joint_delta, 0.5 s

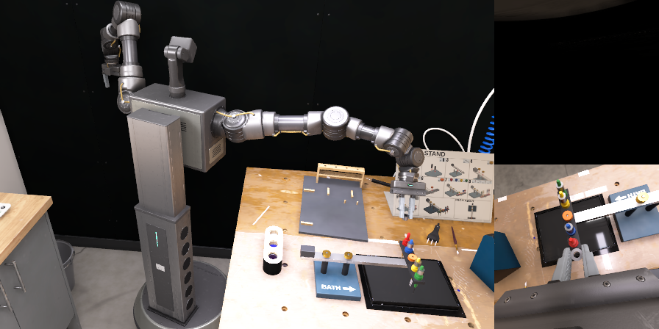R joints 117 68 93 35 48 55 123, 63 -943 214, -54 -18 -82, -33 95 0, 19. L joints 159 10 118 116 19 44 132, 308 575 344, 0 0 -100, 0 -100 0, 110. Torso joints 781. Base. Camera -1202 -902 1083, 78 36 -51, 44 -90 2

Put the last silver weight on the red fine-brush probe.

R507564528395485544490498 L499500500499500501500500 B500500500
